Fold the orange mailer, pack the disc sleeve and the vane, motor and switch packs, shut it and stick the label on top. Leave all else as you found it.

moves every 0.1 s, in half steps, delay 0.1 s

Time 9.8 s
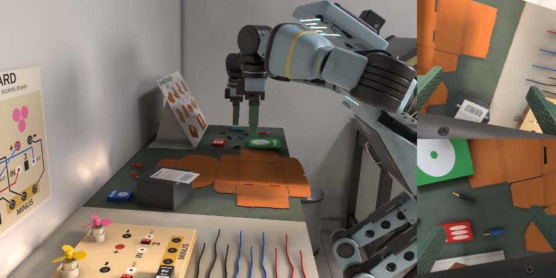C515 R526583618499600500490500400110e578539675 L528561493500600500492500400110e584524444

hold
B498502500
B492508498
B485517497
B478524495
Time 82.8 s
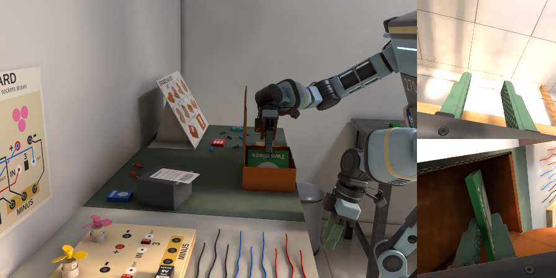C515 R546592541493571430493430429020e611559627 L576628471474597504487500401040e619536410

R500502502500500500515
R501506506506500499500
R501512510512500498516
R499516510516500498500
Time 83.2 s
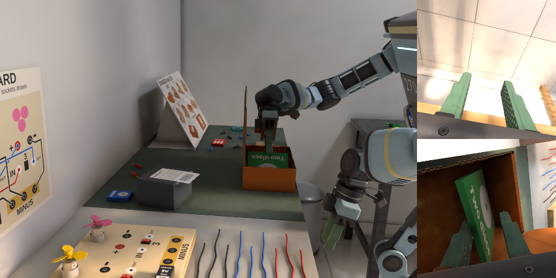C515 R546593542493572431493431428035e611558627 L576628471474597503487500401040e619536410

R501520508516500498516
R501524504516500498500
R500524502514500498500
R500526500512500498500
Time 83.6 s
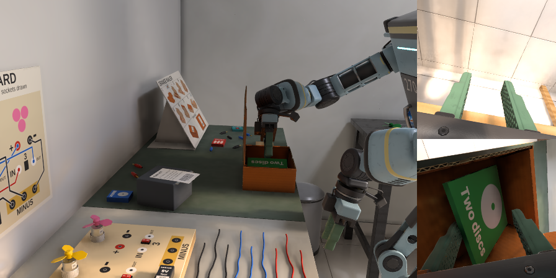C515 R546597544494581441492441420065e609556625 L576628471474597503487500401040e619536410

R500528500510500499500
R500526502
R501522506
R501516510
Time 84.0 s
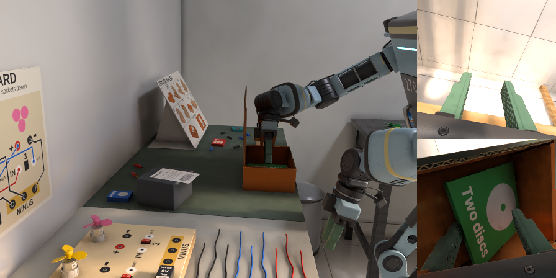C515 R546603544495584446491445417065e609557623 L576628471474597504487500401040e619536410

R502506512
R502500518
R503492522502500500500
R503470520506500499500
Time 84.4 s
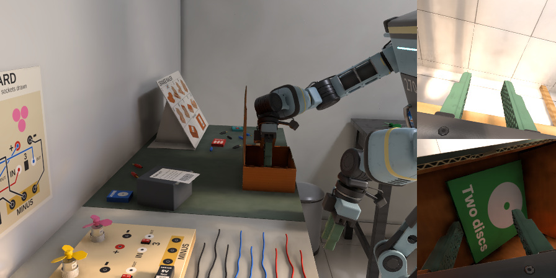C515 R546604547495584446492445417065e610558625 L576628471474597504487500401040e619536410

R502450514510500499500
R501462508508500499500
R500488502504500499500
hold
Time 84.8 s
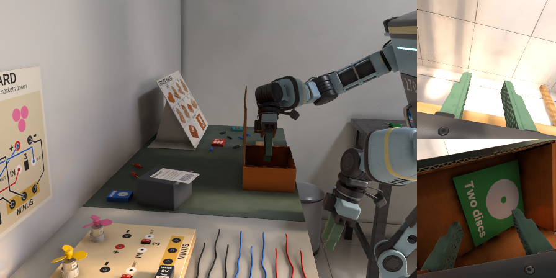C515 R547597550495586450491450414065e608554628 L576628471474597504487500401040e619536410

hold
R501472510e496484515 L494476501
R503442520e494472527 L486452502
R502428528 L473430506502498500500
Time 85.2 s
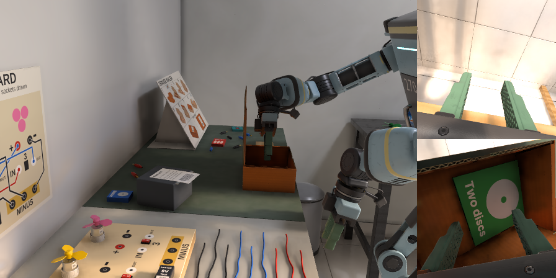C515 R547593551495587450491450414065e607551630 L575625471474597503487500401040e619534409

R505436534500498500509 L465422507
R505452548505488503500 L458416506
R507476566511476507500 L458420506
R509496582515466510500 L462430505498502500500
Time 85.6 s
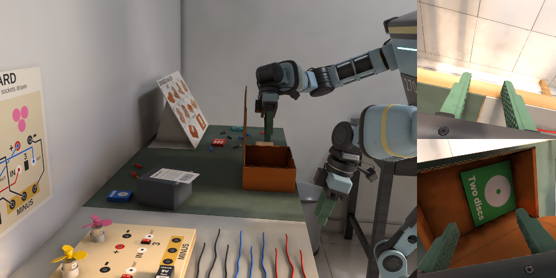C515 R548581558496587451495451413074e608547636 L568610472474597504488501401040e618529408

R508508592517460510500 L468446504
R509516596517458508500 L482470502
R507516596515458508500
R507518596513458508500e517482538
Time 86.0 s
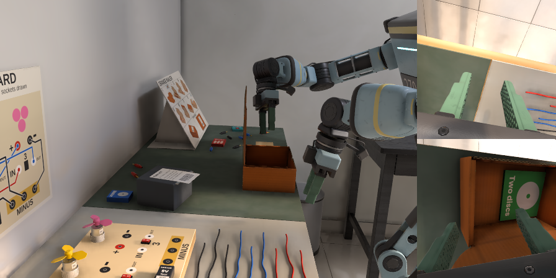C515 R550583580502593463527464411074e611542646 L562599473474597504487500401040e616526409

R505518596513458508500e517480536
R503520596513456508500
R503520593513456508500
R503518593513456508500
